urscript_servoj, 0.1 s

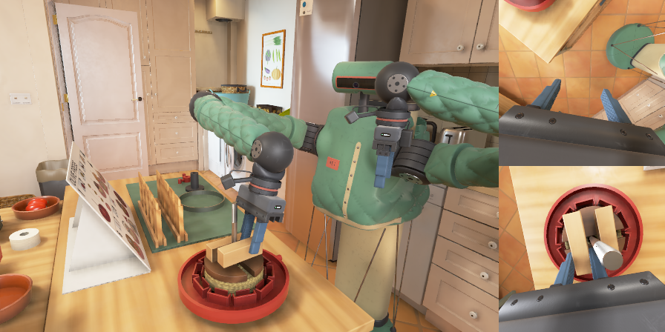R joints 108 7 -99 89 -87 82 84, 775 210 123, 25 -2 -97, -5 -100 0, 27. L joints 126 72 -94 132 118 -105 -7, 492 341 261, 0 0 -100, -94 -34 0, 76. Torso joints 544. Base. Camera 1150 674 476, -60 -75 -28, -79 62 2
servoj([1.8807, 0.1265, -1.7274, 1.5560, -1.5258, 1.4335, 1.4731]) # right
rq_move(192) # right
servoj([2.1998, 1.2597, -1.6407, 2.2968, 2.0662, -1.8313, -0.1288]) # left
rq_move(79) # left
set_torso([0.544])
set_base([0.000, 0.000, 0.0000])

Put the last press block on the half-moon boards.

servoj([1.8802, 0.1280, -1.7281, 1.5571, -1.5269, 1.4330, 1.4729]) # right
rq_move(255) # right
set_base([0.000, 0.000, -0.0001])
